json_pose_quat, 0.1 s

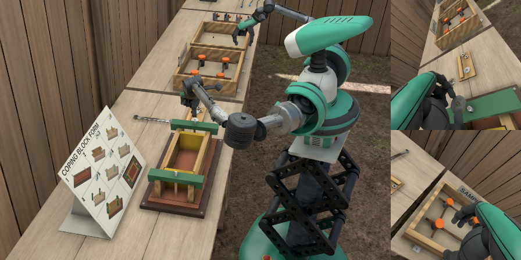R 500 -369 275, -1 -1 -100, 96 27 -1, 51, tips 14 14 125, 24 79 126, 6 80 126, -10 40 66, -22 39 60. L 470 208 180, 0 0 -100, -54 84 0, 16, tips 17 -25 106, 18 -67 108, 6 -44 68, -10 -42 60, -22 -40 54. Base. Camera -244 1580 1148, 38 -74 -56, -88 -47 3
{"right": {"position": [0.500, -0.369, 0.275], "rotation": [0.001, -0.606, -0.796, 0.004], "gripper": 0.051, "thumb": [0.014, 0.014, 0.125], "index": [0.024, 0.079, 0.126], "middle": [0.006, 0.080, 0.126], "ring": [-0.010, 0.040, 0.066], "little": [-0.022, 0.039, 0.060]}, "left": {"position": [0.470, 0.208, 0.180], "rotation": [0.002, 0.280, -0.960, -0.002], "gripper": 0.016, "thumb": [0.017, -0.025, 0.106], "index": [0.018, -0.067, 0.108], "middle": [0.006, -0.044, 0.068], "ring": [-0.010, -0.042, 0.060], "little": [-0.022, -0.040, 0.054]}, "base": [0.000, 0.000, 0.000]}

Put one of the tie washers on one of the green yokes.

{"right": {"thumb": [0.015, 0.013, 0.125], "index": [0.024, 0.080, 0.126], "ring": [-0.010, 0.041, 0.066], "little": [-0.021, 0.039, 0.060]}, "left": {"position": [0.470, 0.208, 0.172], "gripper": 0.013, "thumb": [0.016, -0.026, 0.105], "index": [0.018, -0.063, 0.107], "little": [-0.021, -0.040, 0.054]}}
